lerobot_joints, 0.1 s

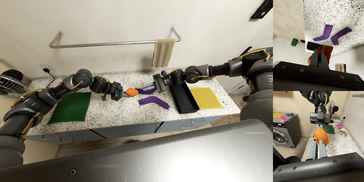R joints 87 52 -124 112 3 25 -136, 458 -126 564, 0 94 -34, 95 11 29, 7. L joints 59 27 -69 107 -60 -10 65, 460 -12 508, 0 -70 -71, 100 0 0, 7. Torso joints 941. Base. Head -10 55. Camera 121 -13 1039, 56 -10 -82, -17 -98 0
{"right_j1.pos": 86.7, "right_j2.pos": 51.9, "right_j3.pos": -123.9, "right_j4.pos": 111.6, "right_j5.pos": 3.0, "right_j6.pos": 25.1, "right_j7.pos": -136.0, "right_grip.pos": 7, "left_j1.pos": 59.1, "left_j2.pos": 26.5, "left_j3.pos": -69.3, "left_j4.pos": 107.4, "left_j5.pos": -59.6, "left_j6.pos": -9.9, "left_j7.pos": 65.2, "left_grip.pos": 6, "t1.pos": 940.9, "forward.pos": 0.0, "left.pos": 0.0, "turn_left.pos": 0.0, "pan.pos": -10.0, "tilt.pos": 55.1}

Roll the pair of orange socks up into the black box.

{"right_j1.pos": 86.7, "right_j2.pos": 51.9, "right_j3.pos": -123.9, "right_j4.pos": 111.6, "right_j5.pos": 3.0, "right_j6.pos": 25.1, "right_j7.pos": -135.9, "right_grip.pos": 8, "left_j1.pos": 59.1, "left_j2.pos": 26.6, "left_j3.pos": -69.3, "left_j4.pos": 107.3, "left_j5.pos": -59.6, "left_j6.pos": -9.8, "left_j7.pos": 65.2, "left_grip.pos": 0, "t1.pos": 941.0, "forward.pos": 0.0, "left.pos": 0.0, "turn_left.pos": -1.4, "pan.pos": -10.0, "tilt.pos": 55.1}
